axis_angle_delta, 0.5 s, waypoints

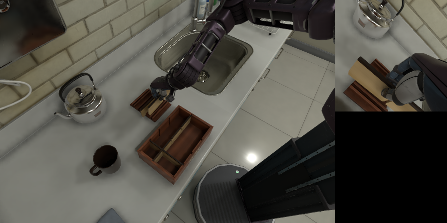R 462 -333 122, 0 0 -100, 75 -66 0, 1, tips 13 31 104, 20 45 105, 6 45 105, -8 35 50, -18 34 44. Base. Camera 501 129 727, -9 -54 -84, -99 13 2

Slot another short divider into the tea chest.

position: -2.4 9.2 1.4; rotation: 0.00 0.01 1.00 43.8; gripper: 0.0; thumb: 0.1 0.6 -0.2; index: -0.1 -0.3 -0.1; middle: 0.0 -0.4 -0.2; ring: 0.0 0.0 0.0; little: 0.0 0.0 0.0
base: 0.0 0.0 0.0
